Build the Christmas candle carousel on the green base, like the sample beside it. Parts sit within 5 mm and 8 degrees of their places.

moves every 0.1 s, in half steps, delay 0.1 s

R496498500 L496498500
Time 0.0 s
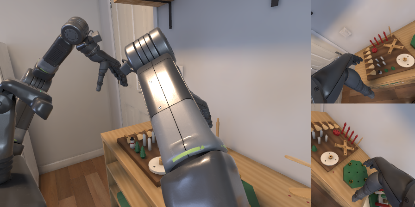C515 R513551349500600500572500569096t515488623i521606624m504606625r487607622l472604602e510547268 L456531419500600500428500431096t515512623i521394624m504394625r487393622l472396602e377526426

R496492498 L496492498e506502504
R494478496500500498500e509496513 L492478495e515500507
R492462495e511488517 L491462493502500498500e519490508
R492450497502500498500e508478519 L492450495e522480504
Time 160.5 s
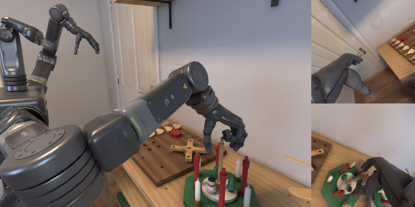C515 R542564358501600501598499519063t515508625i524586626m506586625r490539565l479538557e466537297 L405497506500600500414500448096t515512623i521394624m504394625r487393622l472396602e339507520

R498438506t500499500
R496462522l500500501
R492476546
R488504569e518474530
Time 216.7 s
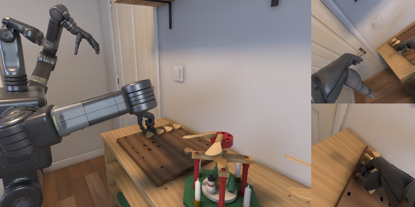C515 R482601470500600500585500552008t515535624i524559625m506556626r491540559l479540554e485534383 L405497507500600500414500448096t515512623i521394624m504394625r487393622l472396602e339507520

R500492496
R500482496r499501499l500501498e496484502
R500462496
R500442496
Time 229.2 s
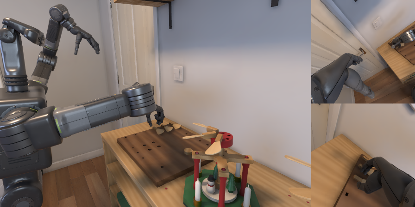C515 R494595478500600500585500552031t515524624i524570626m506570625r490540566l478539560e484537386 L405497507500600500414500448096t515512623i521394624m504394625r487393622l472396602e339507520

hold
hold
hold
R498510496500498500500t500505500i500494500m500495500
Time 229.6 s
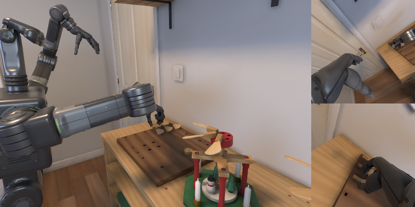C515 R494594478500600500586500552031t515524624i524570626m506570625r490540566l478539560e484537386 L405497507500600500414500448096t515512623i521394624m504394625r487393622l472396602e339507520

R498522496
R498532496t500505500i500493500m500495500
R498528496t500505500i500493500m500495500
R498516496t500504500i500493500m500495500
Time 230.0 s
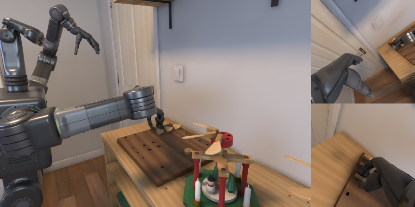C515 R494599477500600500585500553020t515529625i524563626m506564625r490540566l478539560e485539386 L405497507500600500414500448096t515512623i521394624m504394625r487393622l472396602e339507520

R500504496t500504500i500493500m500495500
Rt500505500i500493499m500495500
Rt500505500i500498499m500495500
R498498498t499500500m500495500
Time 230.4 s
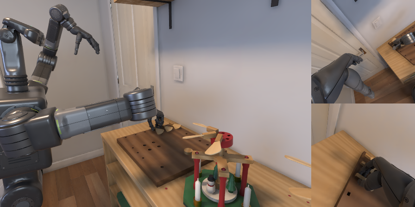C515 R494601477500600500585500553010t516533625i524557626m506558626r490540566l478539560e485541386 L405497507500600500414500448096t515512623i521394624m504394625r487393622l472396602e339507520

Rt500504499i499495499m500499499
Rt500509497i499492498m500497498r500500498l501500499
Rt501513496i498491497m500496497r500500497l501500497
R498496498t501513496i498491497m500495497
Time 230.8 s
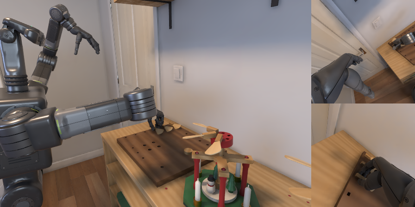C515 R494601477500600500585500552008t515534625i525557626m506557626r490540565l479539559e485541386 L405497507500600500414500448096t515512623i521394624m504394625r487393622l472396602e339507520

R498488496r500500497l501500497
R498474496r500500497
R500454496r500500497l500500498e496472500
R501438492r500500497l500500498
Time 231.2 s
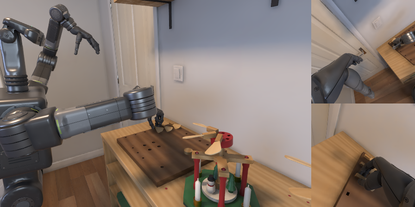C515 R494597477500600500585500553008t515534625i524556626m507557625r490540561l479539555e485538385 L405497507500600500414500448096t515512623i521394624m504394625r487393622l472396602e339507520

R510424477
R522422456r500501497l500501498
R536424435
R543430421e514464423
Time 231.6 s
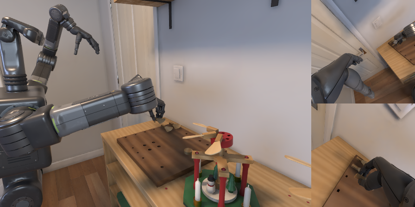C515 R498581470500600500585500553008t515534625i524556626m507557625r491541558l479540553e486531377 L405497507500600500414500448096t515512623i521394624m504394625r487393622l472396602e339507520

R547436414t502512496r499501499l500501498
R547442414
R550446412
R550450410t503512496r500501499l500501499
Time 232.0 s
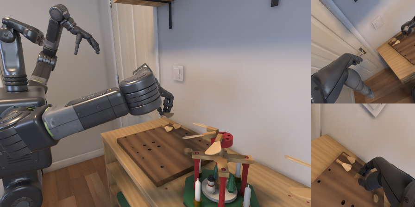C515 R507570454500600500585500553008t515534624i524556626m507557625r490541557l478541551e488527363 L405497506500600500414500448096t515512623i521394624m504394625r487393622l472396602e339507520

R552452406e497490417
R550456406500502500500e493490421
R550460406e490496423
R548460404
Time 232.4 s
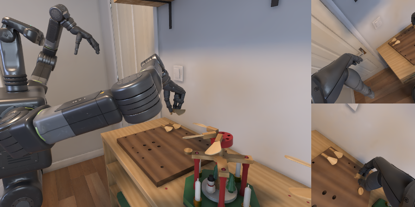C515 R519560433500600500585500552008t515534624i524556626m507557625r490542556l478542551e487525342 L405497506500600500414500448096t515512623i521394624m504394625r487393622l472396602e339507520

R548462402
R548464404498502500500
R548466402
R547468400e479504440
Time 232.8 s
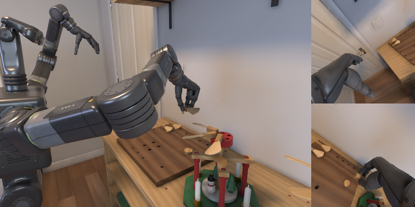C515 R527554415500600500586500551008t515534624i524556626m507557625r490542556l478542551e484527331 L405497506500600500414500448096t515512623i521394624m504394625r487393622l472396602e339507520

R545470399
R545472397
R541474399
R541476395500502500500
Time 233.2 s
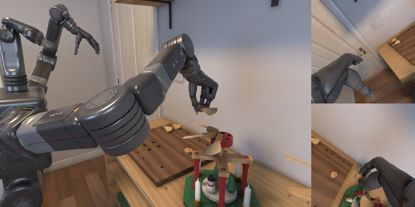C515 R537548394500600500586500551008t515534624i524556626m507557625r490542556l478542551e480528320 L405497506500600500414500448096t515512623i521394624m504394625r487393622l472396602e339507520

R537480395
R533484394e477506460
R529490392
R523492396
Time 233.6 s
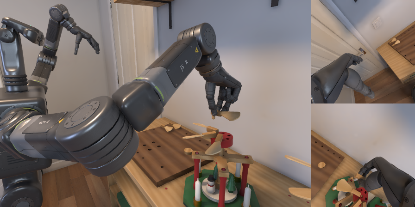C515 R544545372500600500586500551008t515534624i524556626m507557625r490542556l478542551e476531311 L405497506500600500414500448096t515512623i521394624m504394625r487393622l472396602e339507520

R514500403
R507504420
R503508446
R498508472t504513496m499495498r500501500
